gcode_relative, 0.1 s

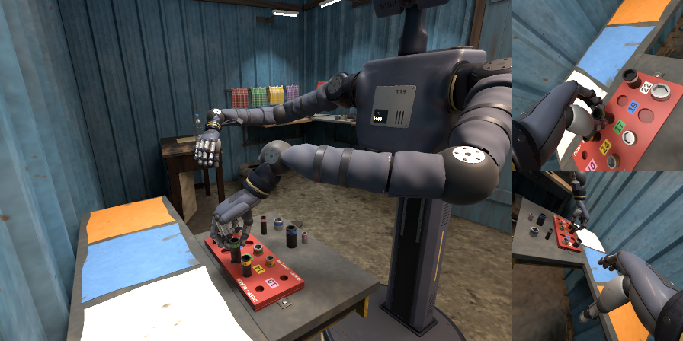R 527 -407 952, 20 28 -94, 53 77 34, 96, tips 15 -12 123, 21 106 124, 4 106 125, -13 107 122, -28 104 102. L 635 -10 871, 0 0 -100, -91 42 0, 16, tips 15 -31 124, 25 -60 125, 6 -63 125, -10 -43 56, -22 -42 51. Base. Camera 850 501 1207, -46 -84 -29, -87 50 -5

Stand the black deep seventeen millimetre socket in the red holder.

T2 G91 G1 X0.9 Y0.5 Z-0.8 A0.0 B0.0 C0.0 S0.7
